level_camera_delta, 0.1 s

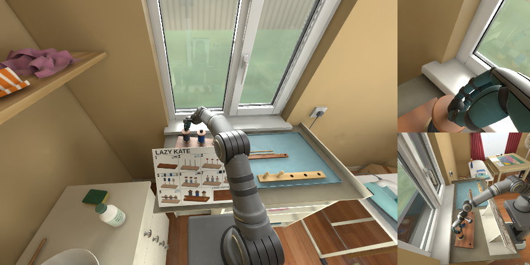R -79 567 624, -32 94 -9, -27 0 96, 12, tips 13 26 105, 19 52 105, 4 49 105. Base. Camera 717, 0 69 72, 100 0 0

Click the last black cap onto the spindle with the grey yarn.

R499507499500500500488t502516495i499487495m500499499 B500500500
